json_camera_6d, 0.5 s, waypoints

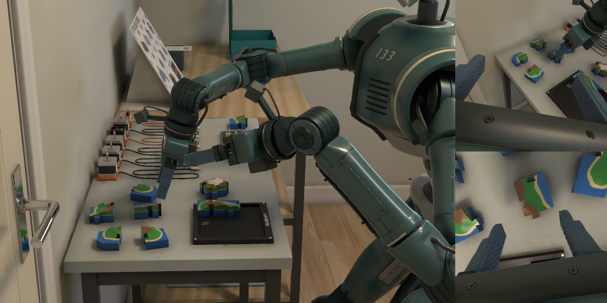R -140 73 1501, -30 90 32, -7 -35 93, 68. L -21 3 1197, -72 17 67, 65 -18 74, 110. Base. Camera 673, 0 -94 -35
{"right": {"position": [-0.140, 0.073, 1.501], "rotation": [-0.952, -0.256, -0.166, -0.068, -0.353, 0.933], "gripper": 0.068}, "left": {"position": [-0.021, 0.003, 1.197], "rotation": [-0.241, -0.970, -0.019, 0.647, -0.175, 0.742], "gripper": 0.110}, "base": [0.000, 0.000, 0.000]}

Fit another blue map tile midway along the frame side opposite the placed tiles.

{"right": {"position": [-0.276, 0.090, 1.491], "rotation": [-0.739, -0.591, -0.324, -0.116, -0.363, 0.925], "gripper": 0.068}, "left": {"position": [-0.021, 0.004, 1.194], "rotation": [-0.241, -0.970, -0.019, 0.647, -0.175, 0.742], "gripper": 0.110}, "base": [0.000, 0.000, 0.000]}
